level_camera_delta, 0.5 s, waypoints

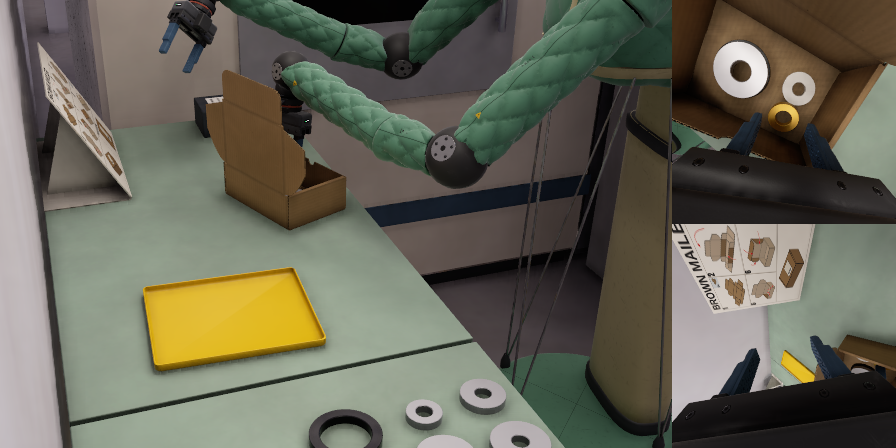R -362 594 1941, -35 68 -64, 53 71 46, 71. L -117 803 1837, -11 98 -14, -82 -1 57, 60. Base. Camera 875, 0 47 88, 100 -1 0

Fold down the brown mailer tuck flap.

R500500500 L542432443508480524516 B500500500
